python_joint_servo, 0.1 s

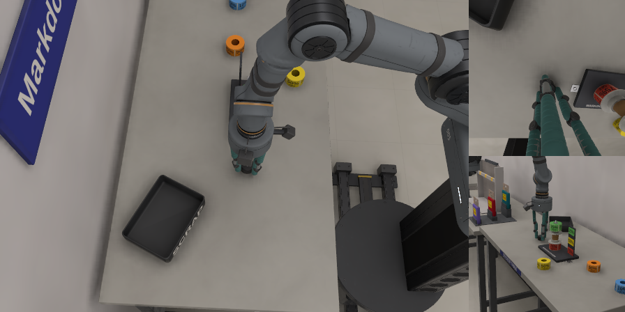R joints 29 -31 61 106 -4 15 -52, 552 -59 844, 0 0 -100, 78 -63 0, 34. Torso joints 875. Camera 580 433 1902, 1 -44 -90, -100 -5 2
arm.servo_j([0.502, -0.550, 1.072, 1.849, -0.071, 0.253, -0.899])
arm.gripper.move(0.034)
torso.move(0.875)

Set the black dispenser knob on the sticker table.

arm.servo_j([0.501, -0.548, 1.082, 1.843, -0.071, 0.250, -0.899])
arm.gripper.move(0.025)
